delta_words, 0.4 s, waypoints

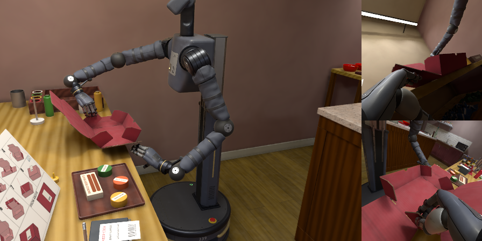R -475 615 1605, 24 96 12, 67 -8 -74, 0, tips 16 37 124, 21 52 126, 4 52 124, -12 48 122, -27 49 109. L -183 728 1326, -74 43 51, 43 89 -13, 96, tips 15 10 124, 21 -103 125, 4 -104 125, -13 -105 122, -28 -103 103. Base. Camera 1480, 1 37 93, 100 -2 0

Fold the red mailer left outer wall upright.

R right 30 down 15 away 5 tipnear 6 cw 6 tipleft 14t499505499i499496499m500501501r500499499l500501500 L right 0t500500500i500500500m500500500r500500500l500500500 B500500500
